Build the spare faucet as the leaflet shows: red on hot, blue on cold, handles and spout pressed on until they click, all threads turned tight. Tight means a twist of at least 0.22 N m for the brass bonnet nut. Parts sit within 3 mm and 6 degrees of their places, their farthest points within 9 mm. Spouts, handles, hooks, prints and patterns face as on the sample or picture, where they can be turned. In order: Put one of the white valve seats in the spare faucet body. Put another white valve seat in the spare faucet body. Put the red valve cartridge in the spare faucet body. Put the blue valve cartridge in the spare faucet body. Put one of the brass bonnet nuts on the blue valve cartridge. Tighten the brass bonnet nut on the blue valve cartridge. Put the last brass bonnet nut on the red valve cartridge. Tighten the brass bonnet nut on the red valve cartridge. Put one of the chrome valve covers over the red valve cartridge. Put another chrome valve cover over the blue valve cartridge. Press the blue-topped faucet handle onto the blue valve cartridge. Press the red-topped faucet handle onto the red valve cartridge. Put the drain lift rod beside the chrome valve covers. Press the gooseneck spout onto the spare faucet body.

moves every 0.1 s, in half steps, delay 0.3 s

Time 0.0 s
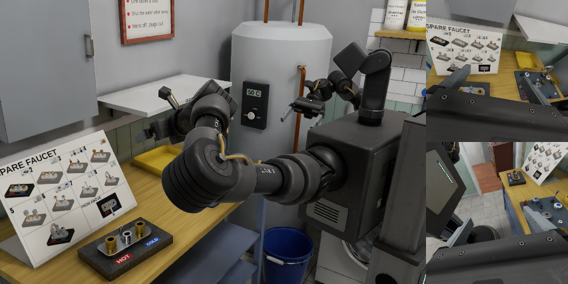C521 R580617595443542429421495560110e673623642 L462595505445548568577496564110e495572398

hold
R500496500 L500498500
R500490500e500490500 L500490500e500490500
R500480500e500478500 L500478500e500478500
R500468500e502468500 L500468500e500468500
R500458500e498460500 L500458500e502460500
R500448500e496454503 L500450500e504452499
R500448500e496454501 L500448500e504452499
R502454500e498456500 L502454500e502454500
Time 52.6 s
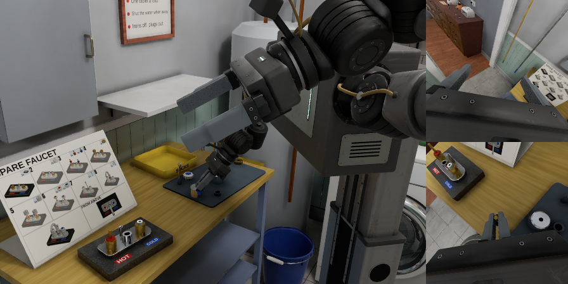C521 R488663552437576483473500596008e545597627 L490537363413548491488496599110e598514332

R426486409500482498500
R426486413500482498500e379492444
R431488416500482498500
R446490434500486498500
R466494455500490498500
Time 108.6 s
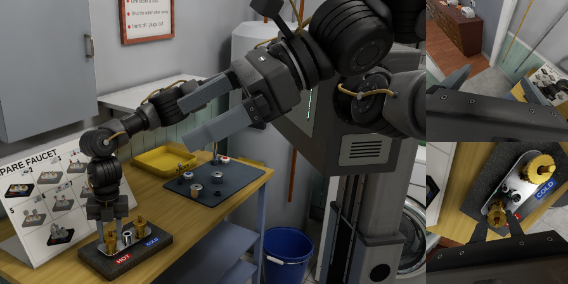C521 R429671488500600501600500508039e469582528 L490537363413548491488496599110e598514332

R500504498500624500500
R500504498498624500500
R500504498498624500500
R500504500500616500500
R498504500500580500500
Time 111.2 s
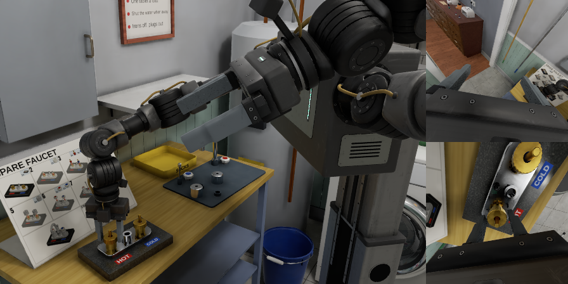C521 R429671488500600500599500512047e469582528 L490537363413548491488496599110e598514332

R500500500500386500500
R500498500500386500500
R500498500500384500500
R500500500500384500500
R500500500500384500500
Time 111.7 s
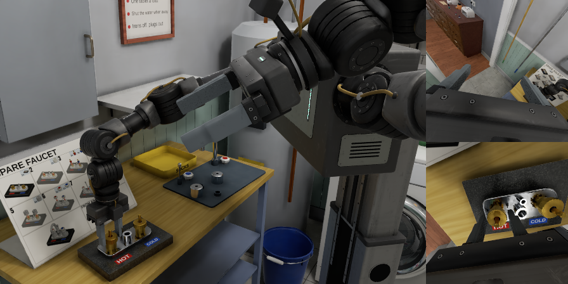C521 R429672488499600500554500584047e468579528 L490537363413548491488496599110e598514332

R502500500500384500500e491472497
R500498500500386500500
R500498502500386500500
R500498500500384500500
R500498500500386500500
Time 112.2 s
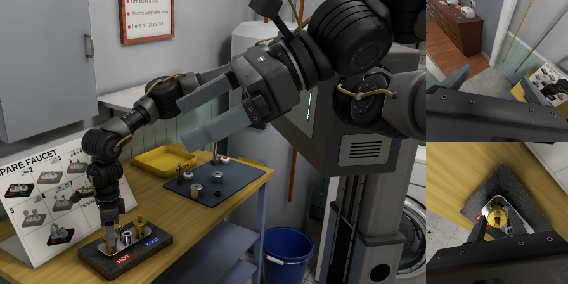C521 R429671488499600500460500591047e466574528 L490537363413548491488496599110e598514332

R500500500500394500500
R500500500500430500500
R500500500500468500500
hold
hold
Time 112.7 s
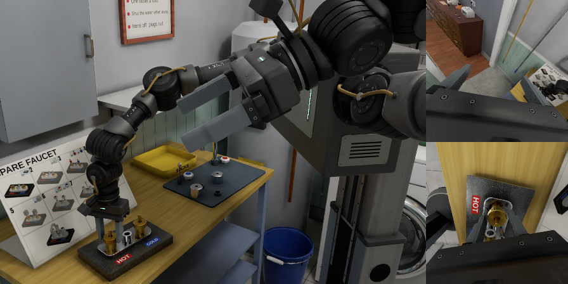C521 R429671488500600500402500519047e465568526 L490537363413548491488496599110e598514332

hold
R500500500500502500483
hold
hold
hold
hold
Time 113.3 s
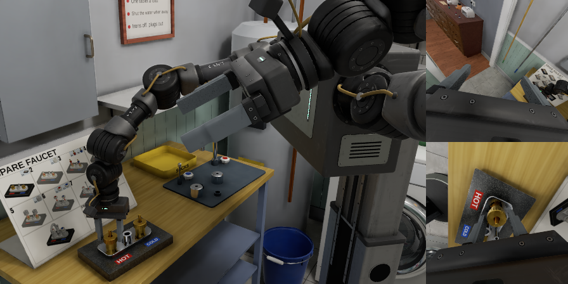C521 R429671488500600500400500505047e464567526 L490537363413548491488496599110e598514332

hold
R500500500498524500500
R500500500498570500500
R500500500500606500500
R500500500500620500500
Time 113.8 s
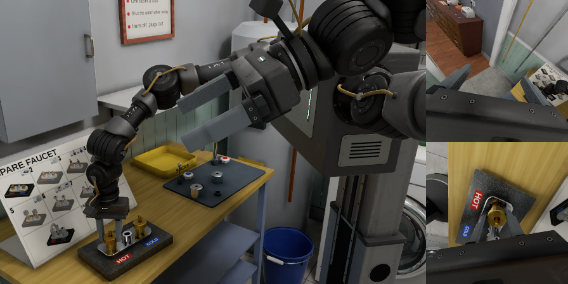C521 R429671488500600500400500507039e464567526 L490537363413548491488496599110e598514332

R500500500500622500500
R500500500500622500500
R500500500500622500500
R500500500500622500500
R500500500498622500500
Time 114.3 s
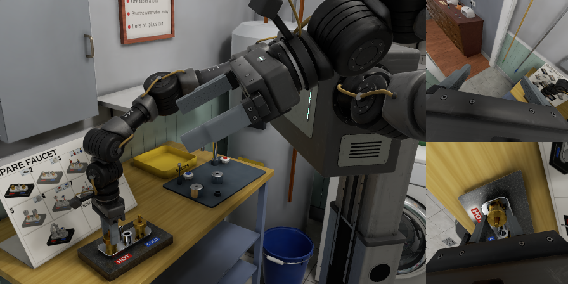C521 R429671488500600500443500582039e465572528 L490537363413548491488496599110e598514332

R500500500498624500500
R500500500500622500500
R500500500500622500500
R500500500500624500500
R500500500500622500500
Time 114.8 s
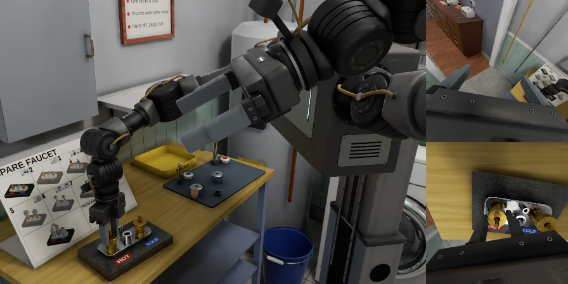C521 R429671488500600500552500586039e467579528 L490537363413548491488496599110e598514332

R500500500500622500500
R500500498500622500500
R500500498500622500500
R500500498500622500500
R500500498500622500500
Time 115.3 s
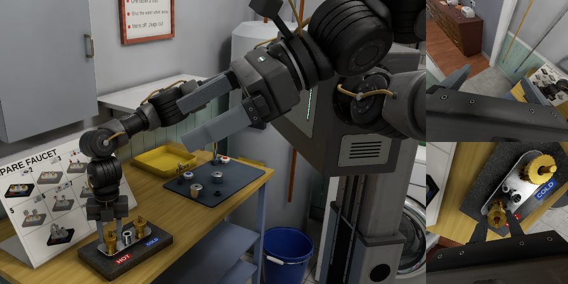C521 R429671488500600501600500508039e469582528 L490537363413548491488496599110e598514332

R500500500500624500500
R500500500498622500500
R500500500500622500500
R500500500500596500500
R500500500500554500500
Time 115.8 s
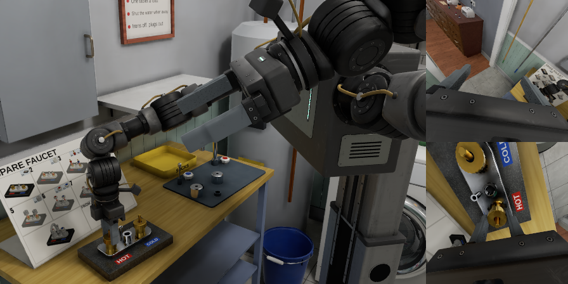C521 R429671488500600501557500418039e470586528 L490537363413548491488496599110e598514332

hold
hold
hold
R500500500500500500510
R500500500500500500508
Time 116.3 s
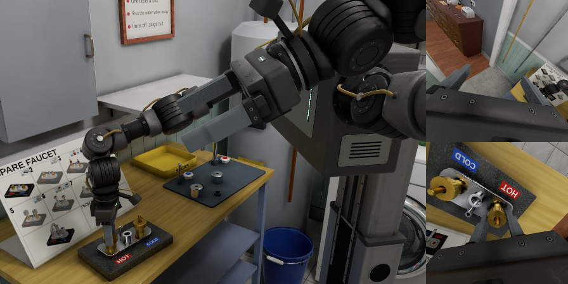C521 R429671488501600500507500400039e471588528 L490537363413548491488496599110e598514332

hold
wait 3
R500500500500478500500
R500500500500436500500
R498498500500404500500
R498498500498390500500
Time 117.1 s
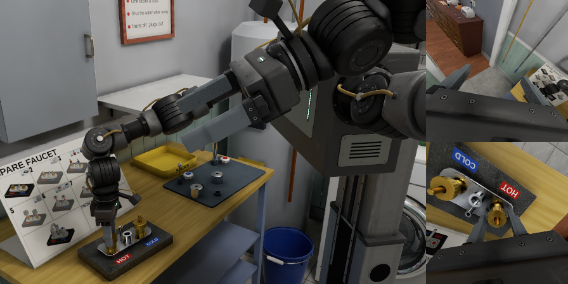C521 R429672488501600500507500400047e471588528 L490537363413548491488496599110e598514332

R500500500498388500500
R502500502500386500500e492484503
R500500500500386502500
R498498502500386502500
R500500500500388500500
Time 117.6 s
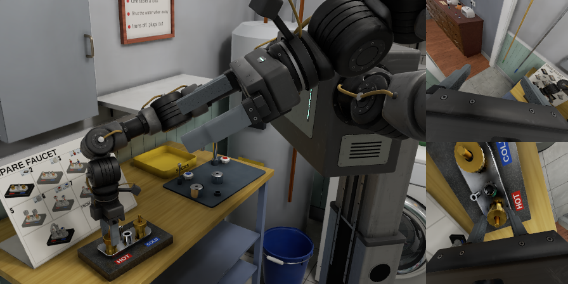C521 R429672488500600500572500431047e470586528 L490537362413548491488496599110e598514332

R500498500500388500500
R502500500500388500500
R500500500500386500500
R500500500500388500500
R500500500500388500500
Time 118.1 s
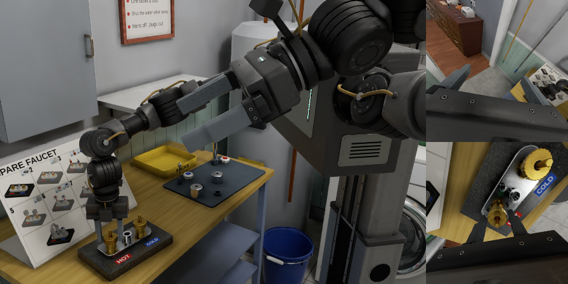C521 R429671488500600500596500529047e468582529 L490537363413548491488496599110e598514332

R500500500500388500500
R500498500500388500500
R500500500500386500500
R498498500500388502500
R500500500500388500500
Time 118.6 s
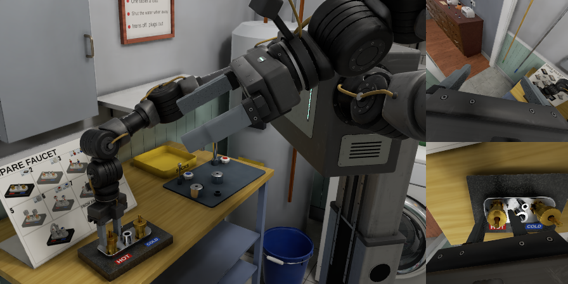C521 R429672488500600500540500592047e467579528 L490537363413548491488496599110e598514332

R500500500500388500500
R502500500500388500500
R500498500500388500500
R500498500500388500500
R500500500500388500500e496470490
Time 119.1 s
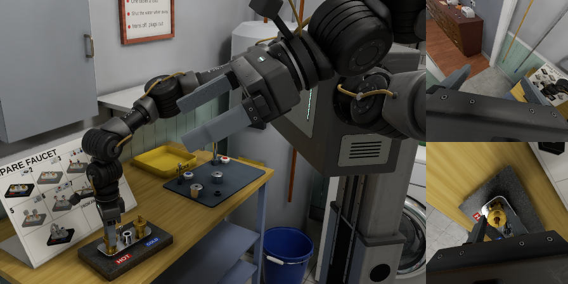C521 R429672488500600500448500585047e466574527 L490537363413548491488496599110e598514332

R500500500500410500500
R500500500500450500500
hold
hold
hold
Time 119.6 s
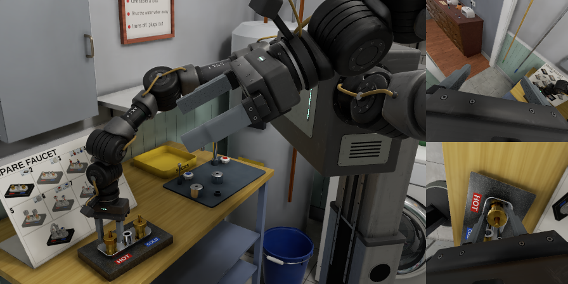C521 R429671488500600500400500506047e465567525 L490537363413548491488496599110e598514332

hold
R500498502500502500483
hold
R500500500
hold
R500500500498506500500
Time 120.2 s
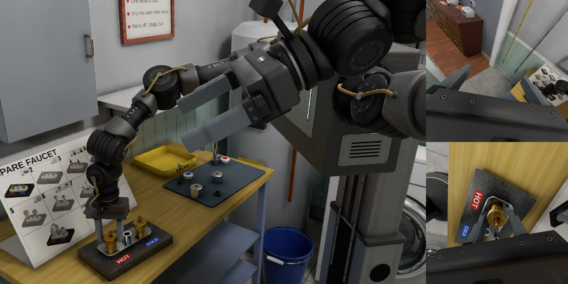C521 R429671488500600500400500504047e465567526 L490537363413548491488496599110e598514332

R500500500498546500500
R500500500500590500500
R500500500500614500500
R500500500500620500500
R500500500500622500500
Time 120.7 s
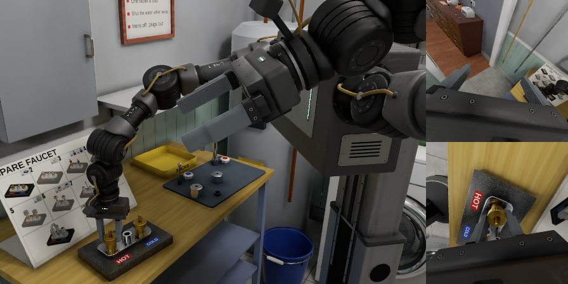C521 R429671488500600499401500515039e465568527 L490537362413548491488496599110e598514332

R500500500500622500500
R500500500500620500500
R500500500500622500500
R500500500500622500500
R500500500500622500500
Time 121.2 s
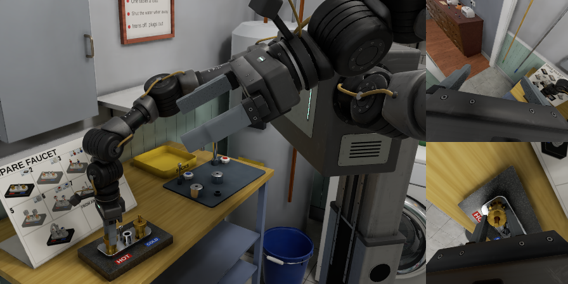C521 R429671488499600500460500592039e466574528 L490537363413548491488496599110e598514332

R500500500500624500500
R500500500498624500500
R500500500498622500500
R500500500498622500500
R500500500500622500500
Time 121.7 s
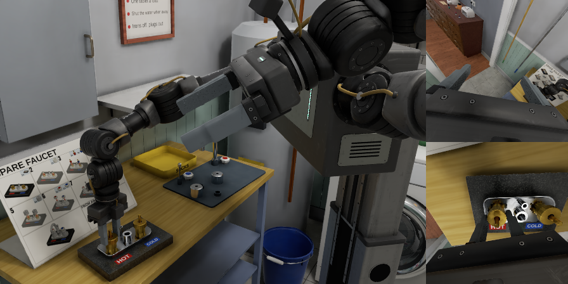C521 R429671488499600501559500581039e468579528 L490537363413548491488496599110e598514332

R500500500500622500500
R500500500500622500500
R500500500500622500500
R500500500500622500500
R500500500500622500500
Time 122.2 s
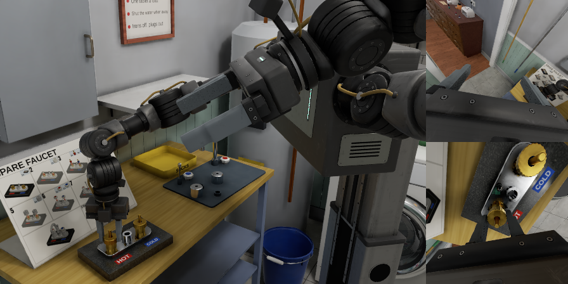C521 R429672488500600501598500480039e470584528 L490537363413548491488496599110e598514332

R500500500500622500500
R500500500500622500500
R500500500500622500500
R500500500500616500500
R500500500500576500500
